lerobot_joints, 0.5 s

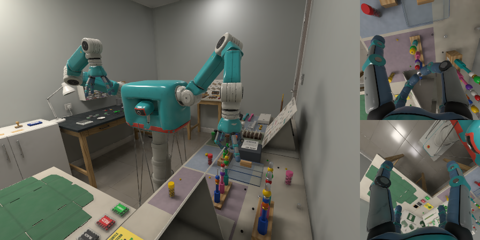R joints 108 36 -50 96 115 -114 2, 349 -60 397, 0 0 -100, 0 100 0, 126, tips 0 -73 123, 72 0 123, 0 72 123, -72 0 123. L joints 3 141 -38 111 -40 50 110, 275 575 193, 1 0 -100, -59 81 0, 9, tips 0 11 111, 85 0 117, 0 -11 111, -89 0 114. Torso joints 422. Base. Camera 858 740 496, -80 -52 -29, -53 84 -5
{"right_j1.pos": 107.5, "right_j2.pos": 36.1, "right_j3.pos": -49.8, "right_j4.pos": 95.9, "right_j5.pos": 114.9, "right_j6.pos": -114.0, "right_j7.pos": 2.4, "right_grip.pos": 100, "right_thumb_x.pos": 0.0, "right_thumb_y.pos": -72.6, "right_thumb_z.pos": 123.2, "right_index_x.pos": 72.4, "right_index_y.pos": 0.0, "right_index_z.pos": 123.3, "right_middle_x.pos": 0.0, "right_middle_y.pos": 72.4, "right_middle_z.pos": 123.3, "right_ring_x.pos": -72.4, "right_ring_y.pos": 0.0, "right_ring_z.pos": 123.3, "left_j1.pos": 2.5, "left_j2.pos": 141.4, "left_j3.pos": -38.1, "left_j4.pos": 111.2, "left_j5.pos": -40.0, "left_j6.pos": 50.2, "left_j7.pos": 109.8, "left_grip.pos": 7, "left_thumb_x.pos": 0.0, "left_thumb_y.pos": 11.1, "left_thumb_z.pos": 111.4, "left_index_x.pos": 84.6, "left_index_y.pos": 0.0, "left_index_z.pos": 116.8, "left_middle_x.pos": 0.0, "left_middle_y.pos": -11.2, "left_middle_z.pos": 111.2, "left_ring_x.pos": -89.4, "left_ring_y.pos": 0.0, "left_ring_z.pos": 114.4, "t1.pos": 422.4, "forward.pos": 0.0, "left.pos": 0.0, "turn_left.pos": 0.0}

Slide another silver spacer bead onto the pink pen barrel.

{"right_j1.pos": 107.6, "right_j2.pos": 36.1, "right_j3.pos": -49.8, "right_j4.pos": 95.8, "right_j5.pos": 114.9, "right_j6.pos": -114.0, "right_j7.pos": 2.4, "right_grip.pos": 100, "right_thumb_x.pos": 0.0, "right_thumb_y.pos": -72.5, "right_thumb_z.pos": 123.2, "right_index_x.pos": 72.3, "right_index_y.pos": 0.0, "right_index_z.pos": 123.3, "right_middle_x.pos": 0.0, "right_middle_y.pos": 72.3, "right_middle_z.pos": 123.3, "right_ring_x.pos": -72.3, "right_ring_y.pos": 0.0, "right_ring_z.pos": 123.3, "left_j1.pos": 0.9, "left_j2.pos": 134.3, "left_j3.pos": -29.8, "left_j4.pos": 109.7, "left_j5.pos": -48.4, "left_j6.pos": 53.8, "left_j7.pos": 120.5, "left_grip.pos": 0, "left_thumb_x.pos": 0.0, "left_thumb_y.pos": 8.0, "left_thumb_z.pos": 109.4, "left_index_x.pos": 85.8, "left_index_y.pos": 0.0, "left_index_z.pos": 116.2, "left_middle_x.pos": 0.0, "left_middle_y.pos": -6.6, "left_middle_z.pos": 108.4, "left_ring_x.pos": -90.5, "left_ring_y.pos": 0.0, "left_ring_z.pos": 113.3, "t1.pos": 422.2, "forward.pos": 0.0, "left.pos": 0.0, "turn_left.pos": 0.0}
